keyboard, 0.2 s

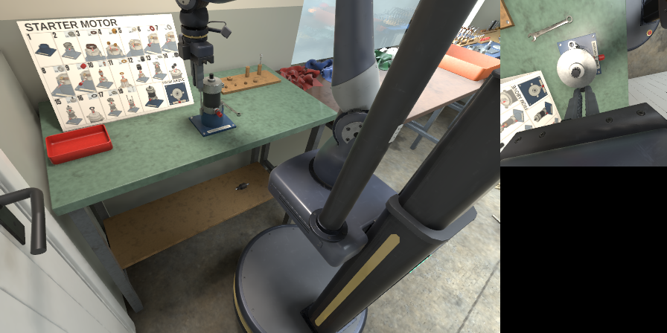R -123 346 711, 1 100 0, 60 0 -80, 9. Base. Camera 1353, 6 69 72, 100 -9 0

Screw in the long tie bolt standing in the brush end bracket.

> a2 w3 e23 x3
